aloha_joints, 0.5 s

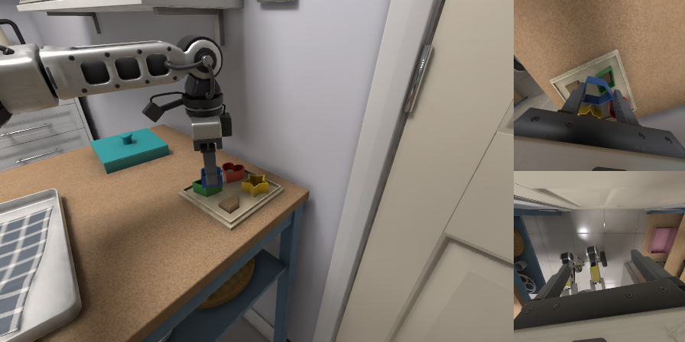R joints 149 52 -122 110 -52 96 -128, 354 -236 182, 0 0 -100, -2 -100 0, 110. L joints 117 58 -110 94 -76 92 -17, 458 324 64, 0 0 -100, 77 64 0, 50. Torso joints 231. Base. Head 28 31. Camera 119 42 327, 76 40 -52, 47 -88 0
[2.041, 1.015, -1.923, 1.636, -1.327, 1.612, -0.296, 0.45, 2.607, 0.904, -2.127, 1.925, -0.916, 1.672, -2.241, 1.00, 0.231, 0.000, 0.000, 0.000, 0.484, 0.549]

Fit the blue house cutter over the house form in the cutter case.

[2.038, 0.974, -1.893, 1.711, -1.309, 1.604, -0.770, 0.40, 2.607, 0.903, -2.127, 1.924, -0.916, 1.673, -2.242, 1.00, 0.231, 0.000, 0.000, 0.000, 0.484, 0.549]
